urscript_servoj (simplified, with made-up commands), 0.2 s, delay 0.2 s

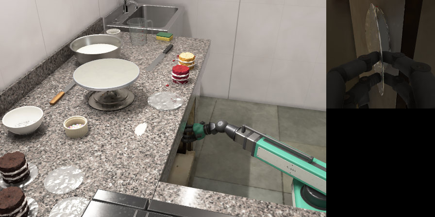R joints 31 36 40 51 -40 122, 753 -273 490, 91 4 -41, -41 -2 -91, 0, tips 18 -6 146, 18 6 146, -18 7 145, -18 -5 146. Torso joints 260. Camera 473 1172 1632, 21 -81 -55, -97 -25 0
servoj([0.5339, 0.036, 0.040, 0.8850, -0.6973, 2.1321])
rq_move(255)
set_thumb([0.018, -0.006, 0.146])
set_index([0.018, 0.006, 0.146])
set_middle([-0.018, 0.007, 0.145])
set_ring([-0.018, -0.005, 0.146])
set_torso([0.260])

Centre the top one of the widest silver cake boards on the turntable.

servoj([0.5968, 0.023, 0.027, 1.2537, -0.7355, 1.8130])
rq_move(254)
set_thumb([0.018, 0.013, 0.135])
set_index([0.018, -0.025, 0.126])
set_middle([-0.018, -0.020, 0.128])
set_ring([-0.018, 0.025, 0.127])
set_torso([0.262])
